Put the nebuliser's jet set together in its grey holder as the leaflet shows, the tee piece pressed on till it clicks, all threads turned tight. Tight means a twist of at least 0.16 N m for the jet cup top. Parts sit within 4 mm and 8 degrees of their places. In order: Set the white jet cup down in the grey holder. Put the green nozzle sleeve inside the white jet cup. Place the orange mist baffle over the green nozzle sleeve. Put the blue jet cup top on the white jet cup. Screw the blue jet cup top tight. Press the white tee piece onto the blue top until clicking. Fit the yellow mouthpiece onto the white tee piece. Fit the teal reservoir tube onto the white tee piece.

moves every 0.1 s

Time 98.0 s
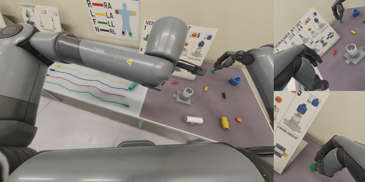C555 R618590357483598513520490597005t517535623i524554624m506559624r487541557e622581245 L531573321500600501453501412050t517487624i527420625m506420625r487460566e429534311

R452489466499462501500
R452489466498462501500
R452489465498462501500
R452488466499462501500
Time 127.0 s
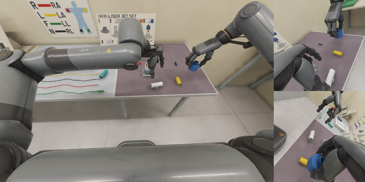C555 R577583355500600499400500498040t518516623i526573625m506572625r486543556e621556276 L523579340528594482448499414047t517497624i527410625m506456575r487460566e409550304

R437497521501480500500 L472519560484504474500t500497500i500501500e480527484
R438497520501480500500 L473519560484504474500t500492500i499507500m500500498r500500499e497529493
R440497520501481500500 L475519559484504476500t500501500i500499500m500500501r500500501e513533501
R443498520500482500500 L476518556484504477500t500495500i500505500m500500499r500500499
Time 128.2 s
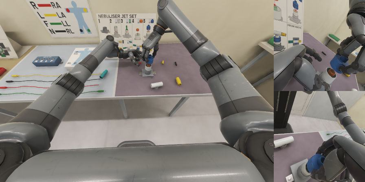C555 R519587373501600501420501440040t516516623i526573625m506572625r486543556e575558314 L508601382573537443439500421043t517494624i527413625m506456575r487460567e432574307

hold
hold
hold
Rt505537489
hold
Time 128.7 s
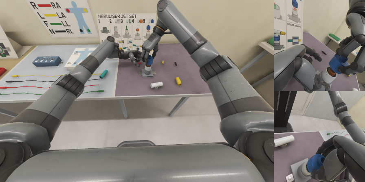C555 R519588374500600501420501440040t516516623i526573625m506572625r486543556e575558314 L508601382573538443439500421043t517494624i527413625m506456575r487460567e431574306

R499504500499500500500 L505503497
R499509500 L510508494
R499510500499500500500e500501500 L514511490
R499508500 L516510489
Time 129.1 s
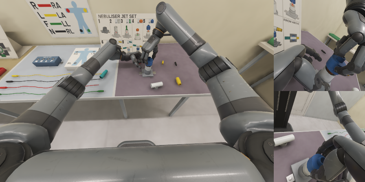C555 R519591373501600500420500439040t517516623i526573625m506572625r486543556e575559314 L512604380573538443439500421043t517494624i527413625m506456575r487460567e431577305

R500504500 L515508489
L512506490
R500500500 L507504494
hold
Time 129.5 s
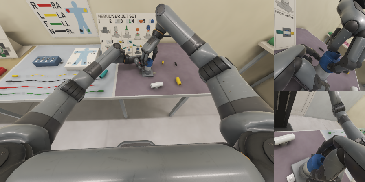C555 R519592374500600500420500440040t517516623i526573625m506572625r486543556e575559314 L517607376573538443439500421043t517494624i527413625m506456575r487460567e431580304

hold
hold
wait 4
R501502499
R501503499501500501500
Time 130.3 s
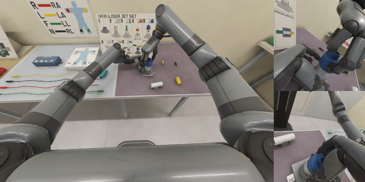C555 R519593373500600500420500440040t517516623i526573625m506572625r486543556e575559314 L517607376573538443439500421043t517494624i527413625m506456575r487460567e431580304

R501503499
R501502500500500501500 L500499500
R500502500
R500504500
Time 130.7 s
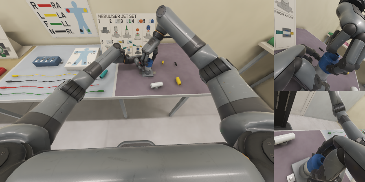C555 R519593374499600501420499440040t517516623i526573625m506572624r486543556e576560314 L517607376573538443439500421043t517494624i527413625m506456575r487460567e431580304

R500505500
R500507500
hold
hold
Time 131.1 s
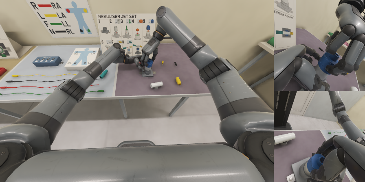C555 R519594374498600501420499440040t518516624i526572625m506571624r486543556e576561314 L517607376573538443439500421043t517494624i527413625m506456575r487460567e431580304

L500502501t500499500i500501500
L500503501t500497500i500503500
hold
Lt500497500i500503500
L501501501t500498500i500504500
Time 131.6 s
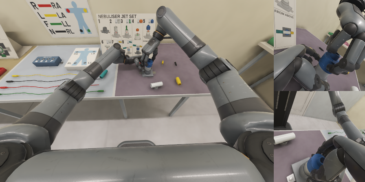C555 R519594374498600501420499440040t518516624i526572625m506571624r486543556e576561314 L517607376573538443439500421039t517491624i527416625m506456575r487460567e431580304

Lt500498500
Lt500498500i500504500
Lt500497500i500505500
Lt500497500i500505500
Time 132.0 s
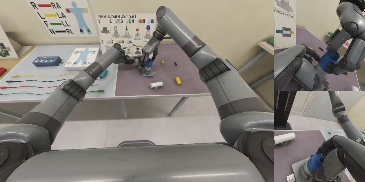C555 R519594374498600501420499440040t518516624i526572625m506571624r486543556e576561314 L517608376573538443439500421033t517488624i526422625m506456575r487460567e431580304

Lt500497500i500506500
Lt500497500i500506500
Lt499496500i499507500
Lt500496500i500501500
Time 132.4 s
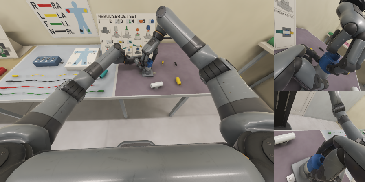C555 R519594374498600501420499440040t518516624i526572625m506571624r486543556e576561314 L517607376573538443439500421026t517485624i526427626m506456575r487460567e431580304

Lt500496500
Lt500495500
Rt502537489 Lt500498500i499506499
Lt501490498i499515496m500500498r500500498
Lt501482496i498523493m500500497r500500497
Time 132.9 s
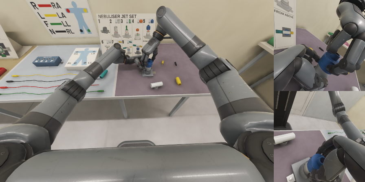C555 R519594374498600501420499440040t517516623i526572625m506572624r486543556e576561314 L517607376573538443439500421023t517481624i526427625m506456574r487460567e431580304

L499501501t501484497i499520495m500500497r500500497
L499502502t501482496i498521494m500500497r500500497
Lt502479495i498524493m500500497r500500497
Lt502476494i498526491m500500497r500500497
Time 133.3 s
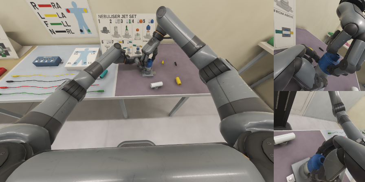C555 R519594374498600501420499440040t516516623i526572625m506572624r486543556e576561314 L518607377573538443439500421021t517481623i526429625m506456570r487460562e432580305

Lt503473493i498528490m500500497r500500497
Lm500500497r500500497
R500506501500506499500t504539488i498479494 Lm500500497
R500506501500516499500 Lm500500497r500499498
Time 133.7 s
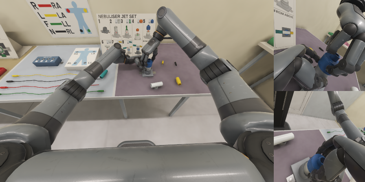C555 R519594374498600501417499445040t516516623i526572625m506572624r486543556e577561314 L518607376573538443439500421021t517480623i526429625m506456566r487460559e432580305

R501506501500527499500
R501503500500537499500t506539488m500480493
R501503500500544500500e538512478 Lt501473493m500499498r500499499
R501504500500547500500
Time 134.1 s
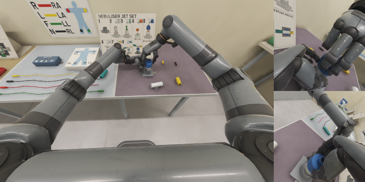C555 R519594374500600501400500497040t516516623i526573625m506572624r486543556e589566307 L518607376573538443439500421022t517480624i526429625m506455564r487458557e432580304

R501504500500547500500
R501504500501547500500 L498502501
R502504501501546500500
R502504500500546500500
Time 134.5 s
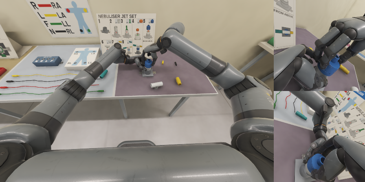C555 R518594374500600501421500561040t516516623i526573625m506572624r486543556e600568299 L518607376573538443438500421022t517480623i526429625m506455563r487458557e432580304

R501504500500546500500
R501503500500547500500
R501503500500547499500
R501503499500547499500
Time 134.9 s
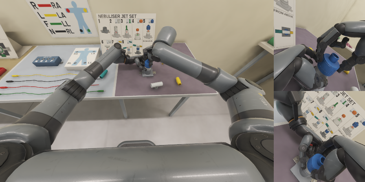C555 R518595374500600501469499595040t516516623i526573625m506572624r486543556e598571299 L518607376573538443438500421022t517480623i526429625m506455563r487458557e432580304

R501503499500546499500
R501503499499546499500
R500503499499547499500e465503518
R500503499499547499500
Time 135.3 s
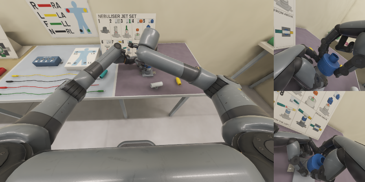C555 R519595374500600501537499593040t517516623i526573625m506572624r486543556e585574306 L518607376573538443438500421022t517481624i526429625m506455563r487458557e432580304

R499503498499544499500e472475521
R498503499499542500500e484442524
R500502499499538500500e485432521 L498502501
R501502499499531500500e482448514
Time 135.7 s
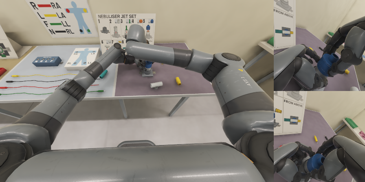C555 R519595374501600500587499550040t517516623i526573625m506572624r486543556e576556315 L517607376573538443439500421022t517481624i526429625m506455563r487458557e432580304

R500501499499523500500e486468506
R500501499499512500500 L498502501
hold
hold
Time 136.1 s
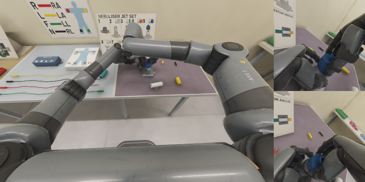C555 R519595374501600500593499536040t517516623i526573625m506572625r486543556e572548316 L518607376573538443439500421022t517481624i526430625m506455563r487458557e432580304

Rt503526494i499486497m500487496e500494501
Rt501506499i500497499m500497499 Le498498501
R500501500t500499500i500501500m500501500 L498502501
Rt499499500i500501500m500501500
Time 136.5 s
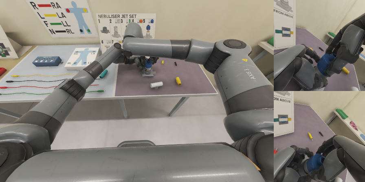C555 R519595374501600500593499536043t518514624i526574625m506574625r486543556e572546316 L518607376573538443439500421022t517481624i526430625m506455563r487458557e431579305

Rt500499500i500502500m500502500e501496500
Rt500499500i500502500m500502500
Rt500495500i501507500m500507500r500499502e499491500
R500499501500499500500t499494500i501507500m500508500r500499505
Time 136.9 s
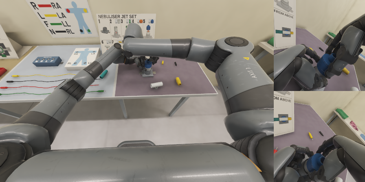C555 R519596374501600500593499536052t517511624i526579625m506578625r487542557e572544316 L518608376573538443439500421022t517481623i526430625m506455563r487458557e431579304

R499499501500490500500t499497500r500499505e505484498
R499500500499479500500t500501500r500499505e514476494
R500499500499466500500r500499505
R500500500500456501500t500502500r500499505
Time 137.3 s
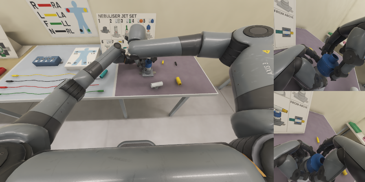C555 R519595374501600499573500569056t517510624i527583625m506583625r487541564e578536314 L518607376573537443439500421022t516480623i526430625m506455563r487458557e431579305

R500501499500450501500
R500501499500448500500
R500500500500447500500
R500501500499447500500e535498476
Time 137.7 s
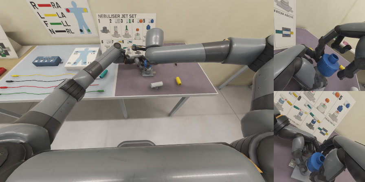C555 R519595374502600500514500599055t517511624i527583625m506583625r487541566e595535306 L518607376573538443439500421022t516481623i526430625m506455563r487458557e431579305

R501501500499447501500
R501500500500448501500
R501500501500453501500
R500499501500458501500
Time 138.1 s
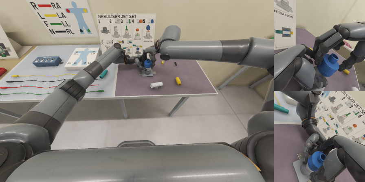C555 R519596373502600501436500577055t517511624i527583625m506583625r487541567e604534299 L517607376573538443439500421022t516481623i526430625m506455563r487458557e431579305

R500500501499461501500
R501500502499461500500
R500500501499460500500e490525513
R500500500499456501500
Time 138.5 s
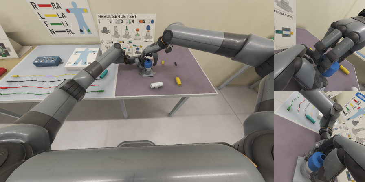C555 R519596373501600501404500528056t517511624i527583625m506583625r487541567e602539301 L518608376573538443439500421022t516480623i526430625m506455563r487458557e431579305

R501502500499451501500
R500500501499449500500
R499501500499450499500
R499501500499459500500
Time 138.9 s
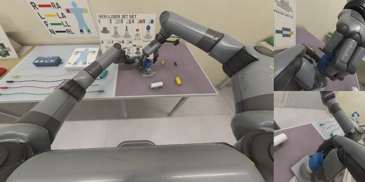C555 R519596373499600502410499457056t517511624i527583625m506583625r487541567e588547310 L518608376573538443439500421022t516481623i526430625m506455563r487458557e431579304

R500500500499471500500
R501500500499484499500
hold
R500501500500499499500
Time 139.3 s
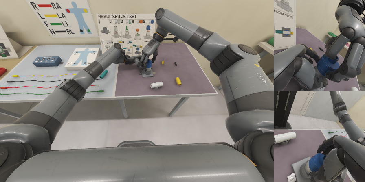C555 R519596373498600501420499440056t517511624i527583625m506583625r487541567e579548314 L518608376573538443439500421022t516481623i526430625m506455563r487458557e431579305

hold
R500500501t500501500i500499500m500499500
Rt500505500i500495500m500495500
R500501500
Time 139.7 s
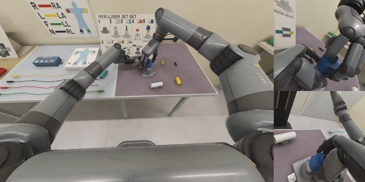C555 R519596374499600501420499440050t517513624i527580625m506580625r487541567e579548314 L518608376573538443439500421022t516481623i526430625m506455563r487458557e431579305

R500501500t500505500i500495500m500495500
Rt500504500i500495500m500500499
Rt500504500i500495500m500501500
Rt500504500i500499500
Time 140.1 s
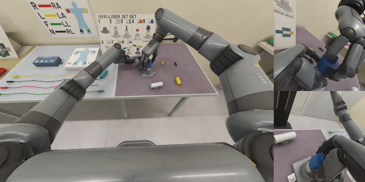C555 R519596373499600501420499440043t517518624i526576625m506580625r487541567e579548314 L518608376573538443439500421022t516481623i526430625m506455563r487458557e431579305

Rt500504500i500501500
Rt500508499i500495499m500495499
R500501500500507500500t502522495i499486498m500488497r500500497
R500501500500518500500t503535488i498479495m500481494
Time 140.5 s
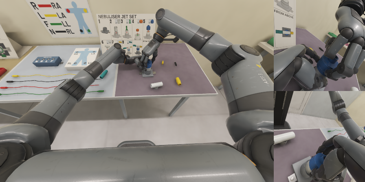C555 R519596373499600501416500446039t516520623i526575625m506578624r487541565e581548314 L518608376573537443439500421022t516481623i526430625m506455563r487458557e432579304

R500501499500530500500t504536487r500500497e532496486
R500500499500539500500t505537487i498479495m500480495r500500497
R499500498500544500500t505536487m500480494r500500497
R499500499501546500500r500500497
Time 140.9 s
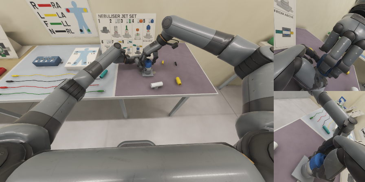C555 R519595373500600501400500492038t516522623i526575625m506578624r487541562e595545306 L518607376573537443439500421022t516481623i526430625m506455563r487458557e431579305

R500500499501546500500r500500497e528481478
R500500499501544500500
R500500499501542501500t506536487i498478494r500501497
R499500499501542501500
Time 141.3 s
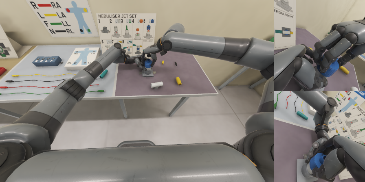C555 R518595372500600501420500561038t516522623i526575625m506578624r487541558e604539299 L518607376573537443438500421022t517481623i526430625m506455563r487458557e432579305

R499500499500543500500e502501498
R499500500500544500500r500501499
R499499500500546500500
R499499500500547499500
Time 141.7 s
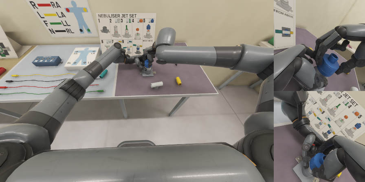C555 R517595373500600501474499597038t516522623i526575625m506578624r486542556e603540300 L518607376573537443438500421022t517481624i526430625m506455563r487458557e431579304

R499499500500547499500 Lt501472492r500499499
R499499500499547499500
R499499500499546499500e464500523
R499498500499546499500 L498502501
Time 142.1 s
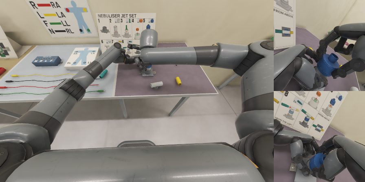C555 R517595374500600501541499591038t517521624i526574624m506578624r486542556e591542308 L518607376573537443438499421022t517481624i526430625m506455563r486457556e431579304

R499498500499546499500
R498498500498546500500e459497517 L498502501
R498498500498542500500e460482513
R498498500499533500500e468478508
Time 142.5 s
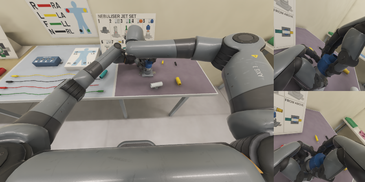C555 R518596374501600500587499549038t517521624i526574624m506577624r486542556e575541315 L518607376573538443438499421022t517481623i526430625m506455563r486457556e431579304

R498498500499522500500e478484504 L497502501
R498498500499510500500
R498498499
hold
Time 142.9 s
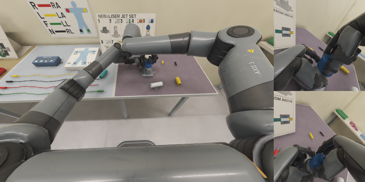C555 R518596375502600500593499536038t517521624i526574624m506577624r486542556e569537316 L517607376573538443438500421022t517481623i526430625m506455563r486457556e431579305

R498498499499500501500
Rt503523494i499487498m500489498
R498497499t500504500i500498500m500498500e500493499
Rt500499500i500501500m500501500e499491499
Rt500499500i500501500m500501500
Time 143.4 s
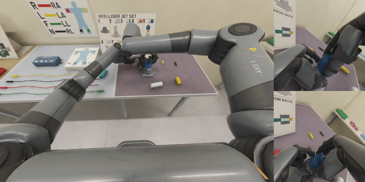C555 R517596375501600500593499536042t517519624i526575625m506578624r486542556e569535316 L517607376573538443439500421022t516480623i526430625m506455563r486457556e431579305

R500499500t500499500i500502500m500502500 L498503501
R502500500t500498500i500502500m500502500
R503500499t500491499i501507500m500507500r500499503
R504500499t499489499i501507500m500507500r500498506
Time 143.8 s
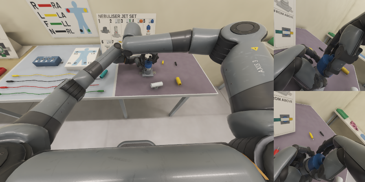C555 R518595374501600499593500536049t517515624i526579625m506582624r487542557e570535316 L518607376573537443439500421021t516480623i526430625m506455563r486457556e431579305

R503500499500497500500t499493499i500504500m500504500r500498507
R501500500500487500500t500499500m500499500r500499506
R500501500500475500500t500502500i500499500m500497500r500500504
R500501500499463500500m500497500r500500503e530492489
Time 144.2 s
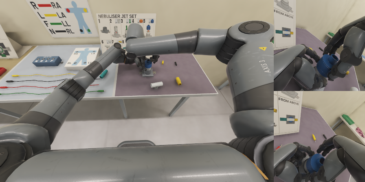C555 R519595374501600500587500548059t517509623i527583625m506585624r487540564e575534315 L518607376573537443439500421021t516480623i526430625m506455563r486457556e431579305

R500501500499454500500m500498500
R499500500500449500500t500501500
R499501500500447501500e541496477
R500501500499447501500
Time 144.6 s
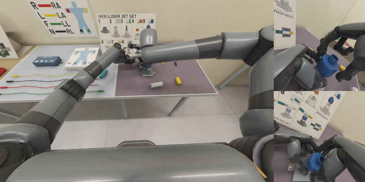C555 R518595374501600500527500596056t517510623i527583625m506583624r487540567e591531307 L518607376573537443439500421021t516480623i526430625m506455563r486457556e431579305

R500500500499447500500
R501500500500447501500
R501501500500450501500e518496484
R501500501500456501500
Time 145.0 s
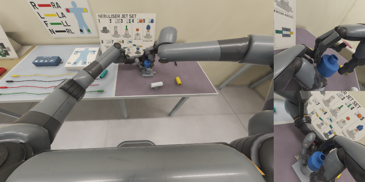C555 R519595373502600500460500592056t517511623i527583625m506583624r487540567e602530299 L518607376573537443439500421021t516480623i526430625m506455563r486457556e431579305

R501499502499461501500
R501500502499463501500
R500500502500463501500e495513508
R499500501500462500500e494529511
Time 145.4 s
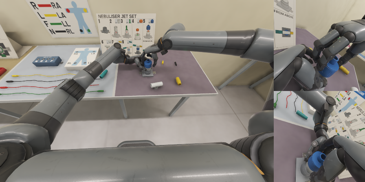C555 R519596373501600501416500554056t517511623i527583625m506583624r487540567e602532300 L518607376573537443439500421021t516480623i526430625m506455563r486457556e431579305

R500501501499457500500e487537516
R501502501498452500500
R500501501499449500500
R499501500499450499500
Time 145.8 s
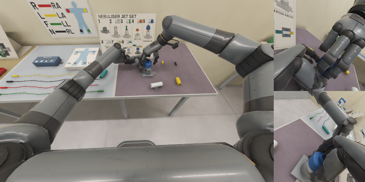C555 R519596374499600502402499482055t517511623i527583625m506583624r487540567e592545308 L517607376573538443439500421021t516480623i526430625m506455563r486457556e431579305

R500501500499459499500
R500500500499471499500
R501500500499484499500 Lt504473492
R500500501500494499500
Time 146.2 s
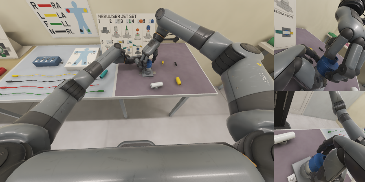C555 R519596373498600501419499442055t517511623i527583625m506583624r487540567e580547314 L518607376573537443439500421021t516480623i526430625m506455563r486457556e431579305

hold
hold
hold
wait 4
R500502501t500504500i500496500m500496500
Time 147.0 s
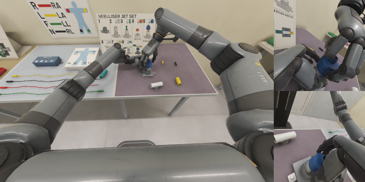C555 R519596374499600501420500440055t517511623i527582625m506583624r487540567e579547314 L518607376573538443439500421021t516480623i526430625m506455563r486457556e431579305

Rt500505500i500495500m500495500
Rt500505500i500495500m500495500
Rt500504500i500495500m500500501
Rt500504500i500495500m500501500
Rt500504500i500499500
